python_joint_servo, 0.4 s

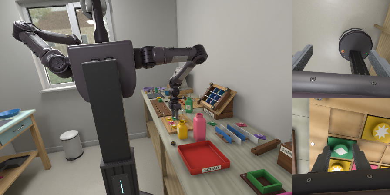R joints 72 89 -115 108 -49 -12 0, 292 -434 36, 0 0 -100, -97 -26 0, 42. L joints -27 138 40 111 -75 39 145, 443 256 406, 0 0 -100, 0 -100 0, 110. Torso joints 872. Base. Camera -751 -105 552, 95 -10 -30, -14 -99 -10
right.servo_j([1.253, 1.547, -2.001, 1.885, -0.847, -0.217, -0.003])
right.gripper.move(0.042)
left.servo_j([-0.478, 2.408, 0.700, 1.939, -1.300, 0.676, 2.523])
left.gripper.move(0.110)
torso.move(0.872)
base.move(0.000, 0.000, 0.000)

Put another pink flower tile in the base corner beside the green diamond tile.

right.servo_j([1.279, 1.600, -1.963, 1.935, -0.914, -0.218, -0.001])
left.servo_j([-0.477, 2.407, 0.701, 1.941, -1.301, 0.676, 2.523])
